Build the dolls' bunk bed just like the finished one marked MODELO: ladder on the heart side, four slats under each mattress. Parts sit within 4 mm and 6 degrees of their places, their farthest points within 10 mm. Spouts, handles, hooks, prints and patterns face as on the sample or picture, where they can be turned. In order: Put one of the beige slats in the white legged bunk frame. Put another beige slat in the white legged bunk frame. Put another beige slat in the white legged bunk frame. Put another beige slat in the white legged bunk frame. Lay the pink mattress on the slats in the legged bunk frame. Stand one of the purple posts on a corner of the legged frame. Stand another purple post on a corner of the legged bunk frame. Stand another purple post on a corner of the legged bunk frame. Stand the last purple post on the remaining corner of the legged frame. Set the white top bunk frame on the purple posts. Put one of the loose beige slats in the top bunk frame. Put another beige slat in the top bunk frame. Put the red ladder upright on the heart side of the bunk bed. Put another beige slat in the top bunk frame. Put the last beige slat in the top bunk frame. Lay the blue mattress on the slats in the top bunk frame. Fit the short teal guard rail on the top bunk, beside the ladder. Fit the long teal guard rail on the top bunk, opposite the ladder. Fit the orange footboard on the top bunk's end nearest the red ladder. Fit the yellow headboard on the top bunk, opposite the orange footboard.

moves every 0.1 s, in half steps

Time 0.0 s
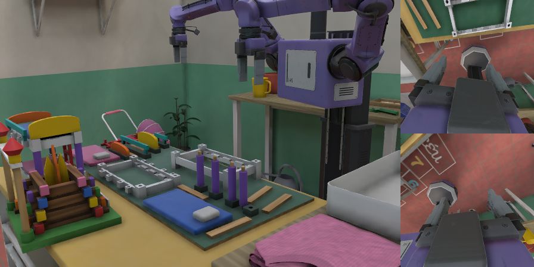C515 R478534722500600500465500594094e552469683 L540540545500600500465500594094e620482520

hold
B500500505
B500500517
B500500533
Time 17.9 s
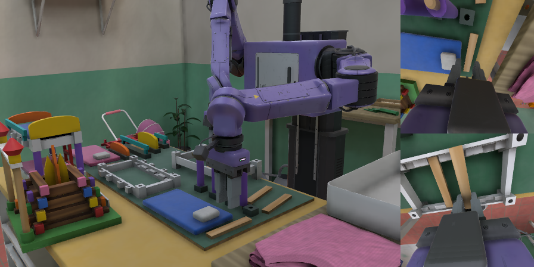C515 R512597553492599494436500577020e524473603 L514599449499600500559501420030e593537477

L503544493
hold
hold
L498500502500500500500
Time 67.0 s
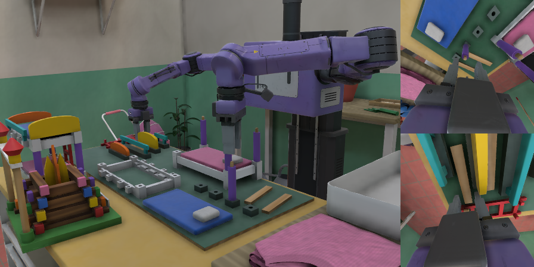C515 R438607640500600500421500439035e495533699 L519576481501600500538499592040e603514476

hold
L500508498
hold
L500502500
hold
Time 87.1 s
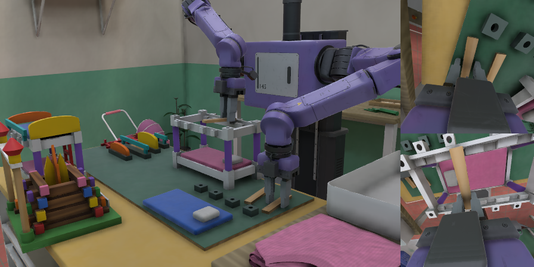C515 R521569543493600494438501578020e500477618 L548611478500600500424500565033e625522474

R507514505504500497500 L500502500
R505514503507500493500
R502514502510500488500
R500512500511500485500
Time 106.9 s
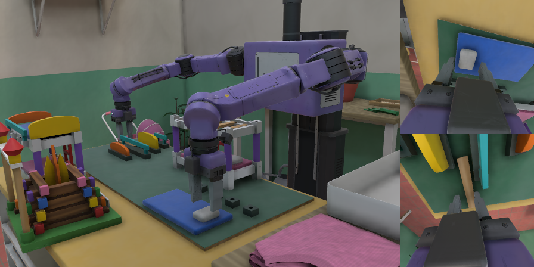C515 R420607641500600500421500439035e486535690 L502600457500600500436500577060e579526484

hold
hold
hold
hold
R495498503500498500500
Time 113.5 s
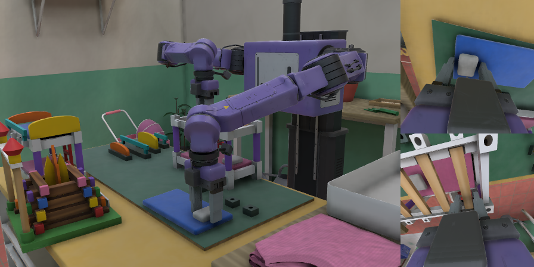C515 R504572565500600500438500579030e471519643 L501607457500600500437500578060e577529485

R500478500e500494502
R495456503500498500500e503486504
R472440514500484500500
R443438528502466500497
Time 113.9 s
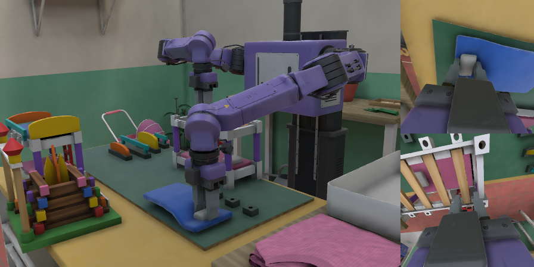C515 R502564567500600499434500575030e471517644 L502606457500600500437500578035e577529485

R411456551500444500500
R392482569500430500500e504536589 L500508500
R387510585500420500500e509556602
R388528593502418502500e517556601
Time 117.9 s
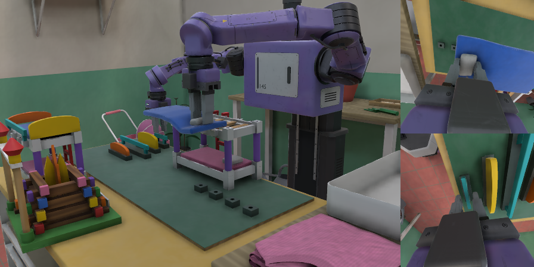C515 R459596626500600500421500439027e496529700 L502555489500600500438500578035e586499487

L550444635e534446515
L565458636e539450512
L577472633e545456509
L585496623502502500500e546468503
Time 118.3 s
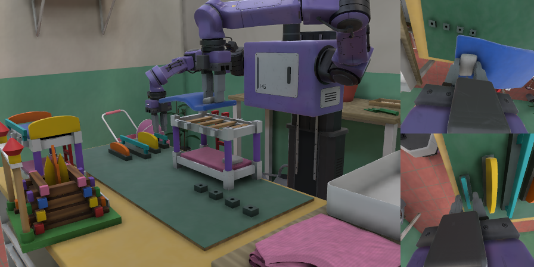C515 R459596626500600500421500439027e496529700 L511546512499600500438500578035e593490490

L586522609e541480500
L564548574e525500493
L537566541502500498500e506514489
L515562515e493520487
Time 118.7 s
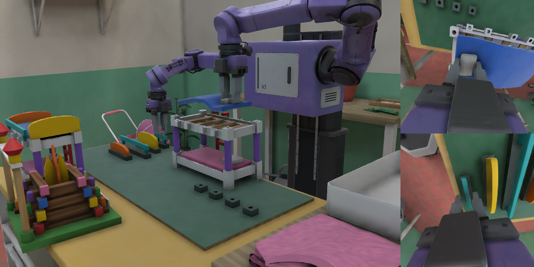C515 R459596626500600500421500439027e496530700 L523552526500600500438500579035e598489489

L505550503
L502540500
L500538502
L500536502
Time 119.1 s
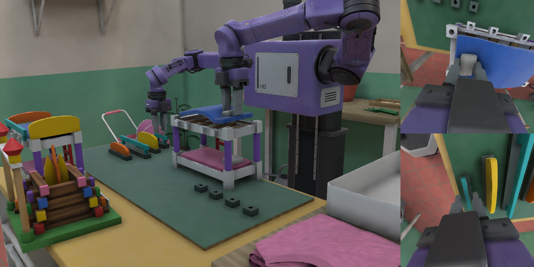C515 R459596626500600500421500439027e496529700 L524561527500600500438500579035e596491487

L500530500500500500510
L500518500500500500505
hold
hold
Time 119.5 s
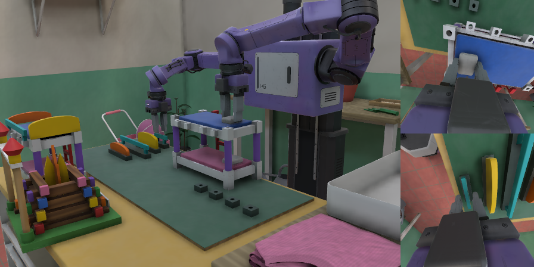C515 R459596626500600500421500439027e496529700 L524564527500600500438500579041e595492487

L500502500
hold
hold
R500522500 L500502500500500500509
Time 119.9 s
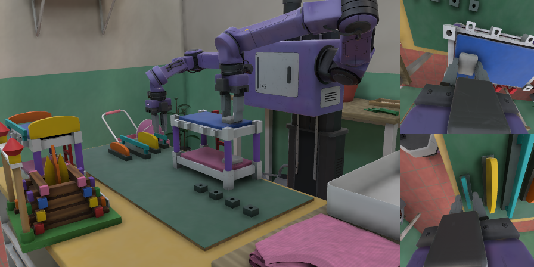C515 R459596626500600500421500439027e496529700 L524564527500600500438500579043e595492487

R500540500
R500548500
R500540500
R500524500
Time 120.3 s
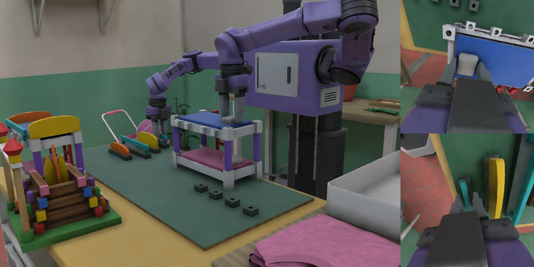C515 R459604626500600500421500439027e495530700 L523565527500600500438500579050e595492487

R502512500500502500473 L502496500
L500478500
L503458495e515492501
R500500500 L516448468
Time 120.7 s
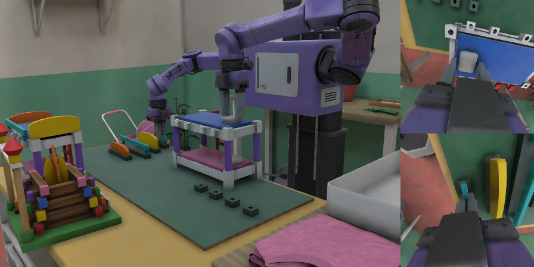C515 R459604626500600500420500439008e495531699 L524560526500600500438500579050e596491487

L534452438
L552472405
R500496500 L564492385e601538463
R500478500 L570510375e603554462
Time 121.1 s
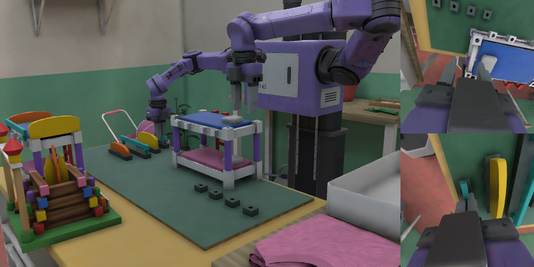C515 R459604626500600500420500439008e495531699 L533556510500600500438499579050e610494483

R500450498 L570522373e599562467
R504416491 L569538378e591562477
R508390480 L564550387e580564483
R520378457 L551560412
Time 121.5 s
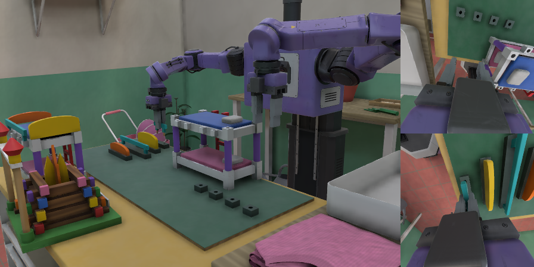C515 R460589624500600500420500440009e495529700 L544562490500600501438499579050e626505478

R531378432 L534560440
R544390409500498500500 L516546470
R552402395e430506419 L505524487
R562416387e425504403
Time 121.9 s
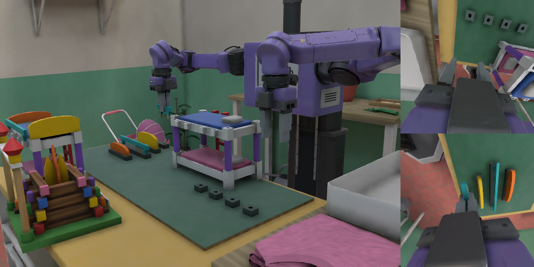C515 R467570609500600500421500439008e487530691 L547569484500600500438500579050e631510477

R570426383e424498389
R578436382
R584444383
R590454383e455468372
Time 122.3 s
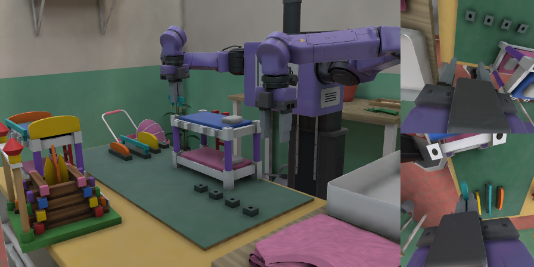C515 R481559588500600500421500439008e475528671 L547569484500600500438500579050e631510477

R595460386e468464364
R602466389e480462363
R606472390e492460363
R613478395e503462367
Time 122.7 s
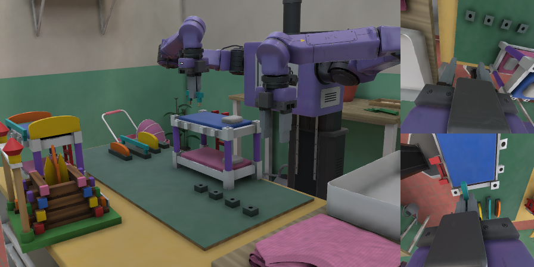C515 R498553569499600501421500439008e470521648 L547569484500600500438500579050e631510477

R616482398e517462364
R621488403e527470366
R624494407e538474370
R625506413e546484376
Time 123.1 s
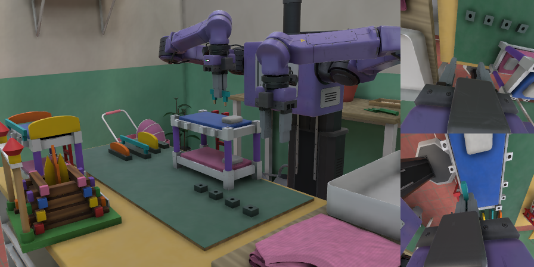C515 R519551552499600501421500439008e475514624 L547569484500600500438500579050e631510477

R621520422e550498386
R596538441498498498500
R564552462
R531542483 L500500502
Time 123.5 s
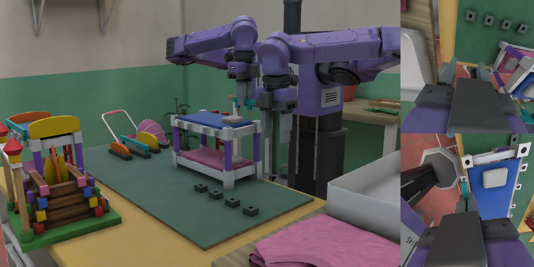C515 R535558542499600501421500438008e482515607 L547569484500600500438500579050e631510477

R511524494
hold
hold
hold
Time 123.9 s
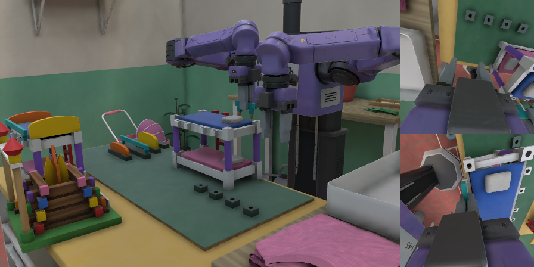C515 R536559542500600500421500438008e482517606 L547569484500600500438500579050e631510477

R500506500
R500514500
R500518500
R500518500
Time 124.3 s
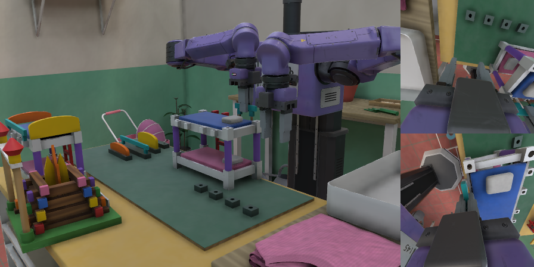C515 R536562542500600500421500438008e482518606 L547569484500600500438500579050e631510477

R500518500
R500516502
R498518500
hold
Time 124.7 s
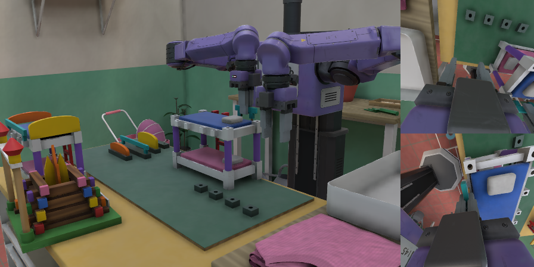C515 R536563542500600499421499438008e482519606 L547569484500600500438500579050e631510477

R498510498
hold
hold
R500516500e498520498
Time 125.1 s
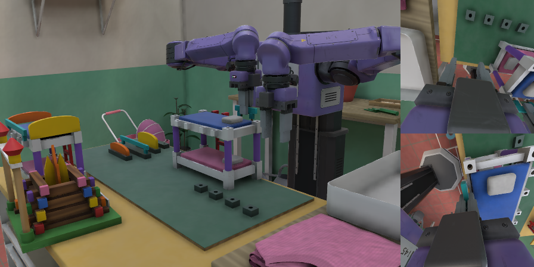C515 R536563542500600499421500438008e482519606 L547569484500600500438500579050e631510477

R500524500e498524498
R500530498
R498532498
R498528498502502500500
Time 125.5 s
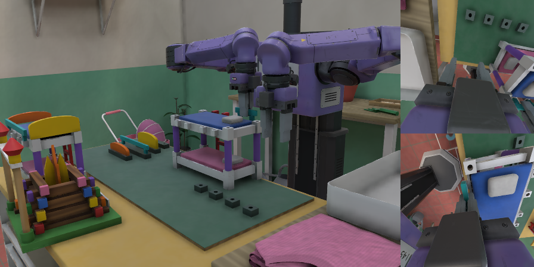C515 R536565542500600499421499438008e482522606 L548569484500600500438500579050e631510477

hold
R498510498
R498500500502500502515
hold
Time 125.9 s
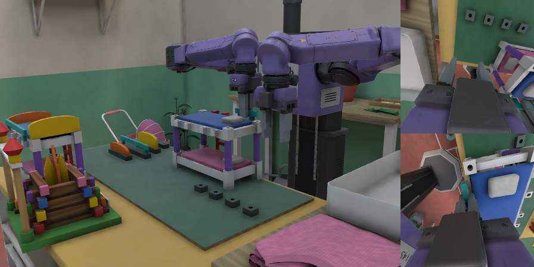C515 R536566542500600499421500438023e482522606 L547569484500600500438500579050e631511477

hold
R500496500
R500492500
R500472500
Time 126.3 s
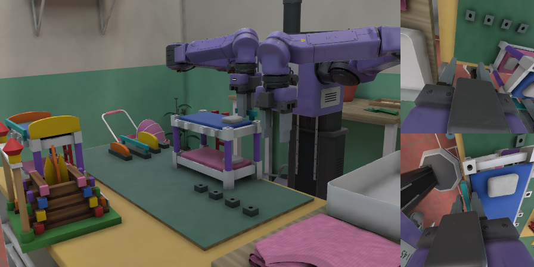C515 R536565542500600500421500438023e482521606 L547569484500600500438500579050e631510477

R495450503e501470506
R473434516e491462526
R444434536e476466554
R410460559e457490589
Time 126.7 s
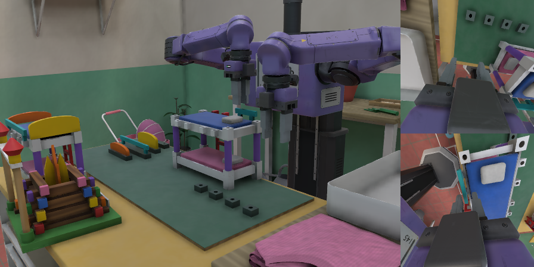C515 R530554545499600499421499439023e481515610 L548569484500600500438500579050e631510477

R383492577e448518613
R369520586e449540627
R365534589e458550633
R365542589502500500500e471550637
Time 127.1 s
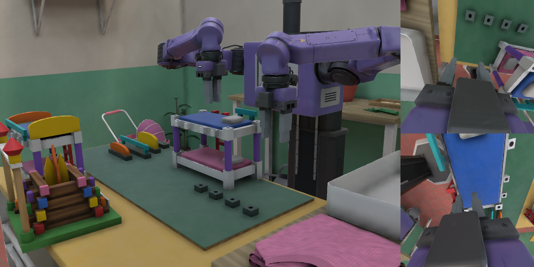C515 R508557560500600499421499439023e472520630 L547569484500600500438500579050e631510477

R367546589e484552632
R365548589e496554628
R367552589e508550619
R367554587e515548613
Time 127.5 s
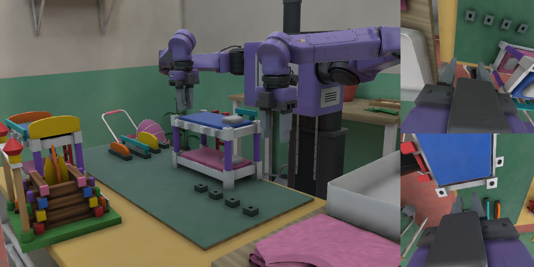C515 R485565575501600499421500439023e470529653 L547569484500600500438500579050e631510477

R369558586e522544598
R369560586
R369562586
R371566586
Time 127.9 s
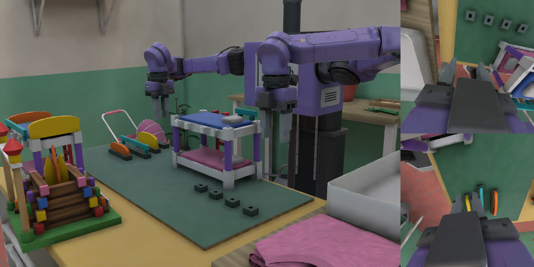C515 R462575589501600500421500439023e474536669 L547569484500600500438500579050e631510477

R372570584e525524554
R376576581e520524539
R381580578e519526531
R405580565
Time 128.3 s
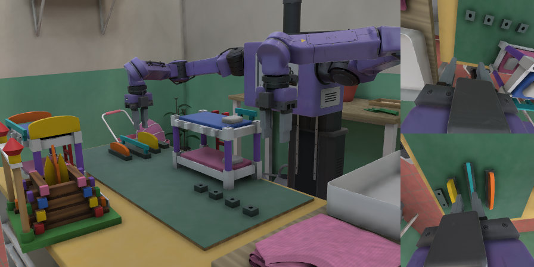C515 R441588603501600500421501439023e478540677 L547569484500600500438500579050e631511477

R430572547500502502500
R463552526
hold
hold
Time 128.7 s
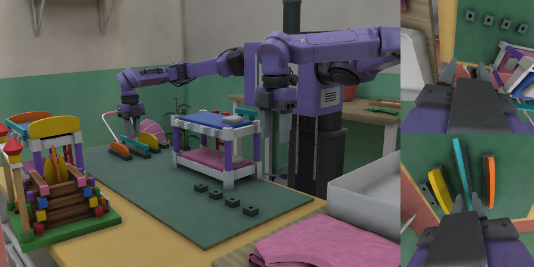C515 R434596607500600500421500439023e479542678 L547569484500600500438500579050e631510477

hold
R500500500
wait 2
R500520500500498500500
R502538498
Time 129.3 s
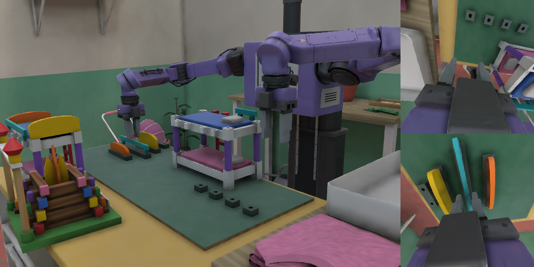C515 R434598607500600500421500439023e479542678 L547569484500600500438500579050e631510477

R502548500
R500540500
R500524500
R500512500500500500477
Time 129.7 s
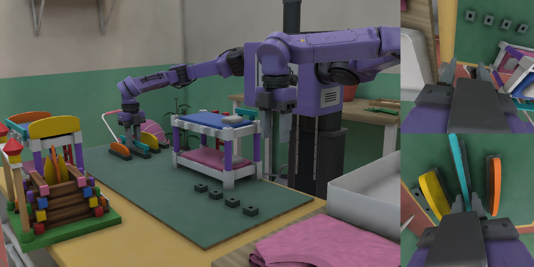C515 R434604607500600500421500439023e479544678 L547569484500600500438500579050e631510477

hold
hold
hold
R500496500
R500476500
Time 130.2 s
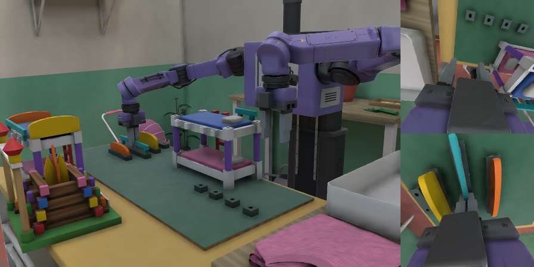C515 R434604607500600500421500439008e479544678 L547569484500600500438500579050e631510477

R501450496e498490500
R509422476e491488488
R518406447e481486465
R531404414e472486443
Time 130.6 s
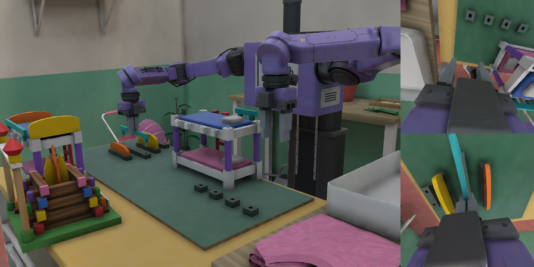C515 R436591602500600500421500439008e478542676 L547569484500600500438500579050e631510477

R541412391e465484419
R552420379e467484411
R560424375e470474402
R569430378e475468401
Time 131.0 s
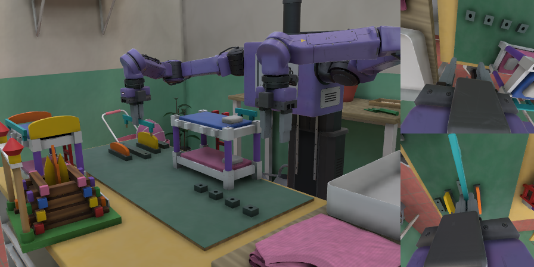C515 R445577581500600500421500439008e472539661 L547569484500600500438500579050e631510477

R575434378e483468397
R582438381e489464398
R588440384e495458399
R596444390e502460400
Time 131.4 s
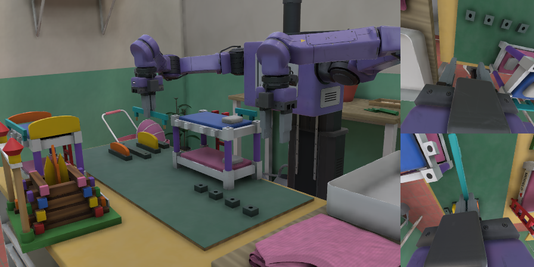C515 R460566560500600501421500439008e470532643 L547569484500600500438500579050e631510477

R600446393
R608452398
R615458403e525458403
R622466407e532462406
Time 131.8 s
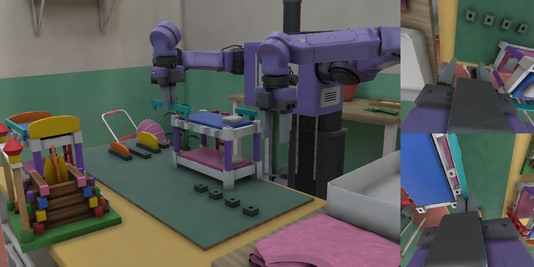C515 R479558543500600501421500439008e473524626 L547569484500600500438500579050e631510477

R621478416e536476407
R599504437
R571524457
R537528480
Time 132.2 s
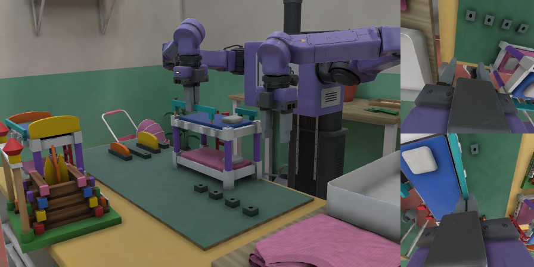C515 R495558532500600500421500439008e478522612 L548569484500600500438500579050e631510477

R515516493
hold
hold
hold
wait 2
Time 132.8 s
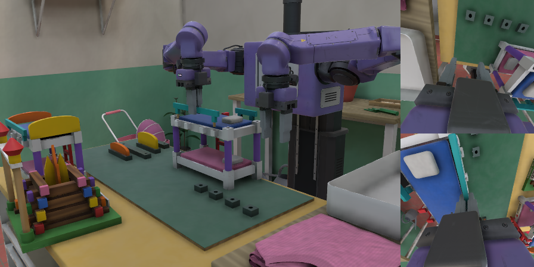C515 R496560531500600500421500439008e478523611 L547569484500600500438500579050e631510477

R498500502
hold
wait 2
R500506500
R500512500
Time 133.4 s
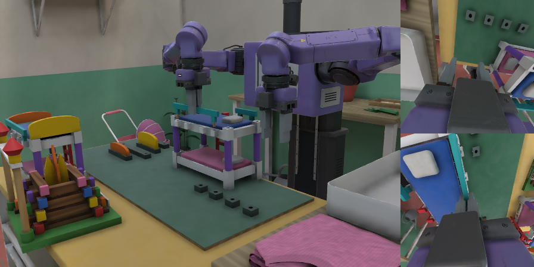C515 R496560531500600500421500439008e478523612 L547569484500600500438500579050e631510477

R500518500
R500518500
R500518500
R500516500
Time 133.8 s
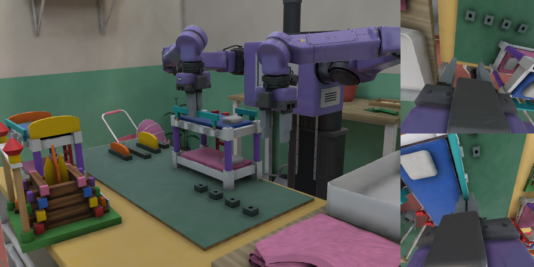C515 R496562531500600500421500438008e478524612 L547569484500600500438500579050e631510477

R500514500
R500512500500500500500
hold
hold
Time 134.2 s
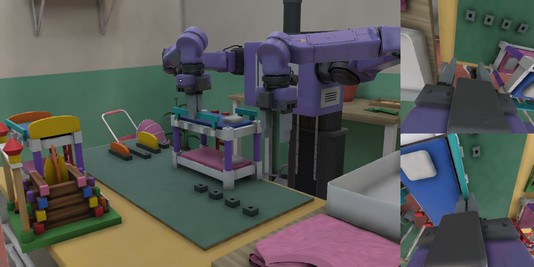C515 R496564531500600500421500438008e478525612 L547569484500600500438500579050e631510477

hold
R500516500
R500524500e500522498
R500526500
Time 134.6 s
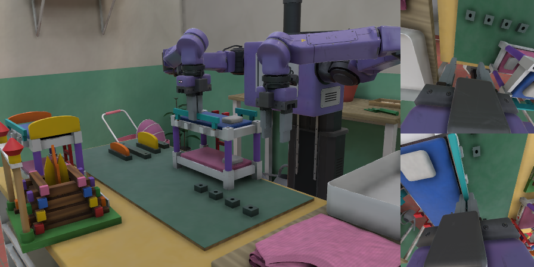C515 R496565531500600500421499438008e478526612 L548569484500600500438500579050e631510477

hold
R500506500
R500502500500500500515
R500500500
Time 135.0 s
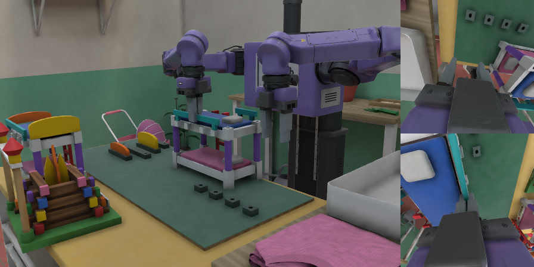C515 R496566531500600500421500438016e478527612 L547569484500600500438500579050e631511477

hold
hold
R500494502
R500476500
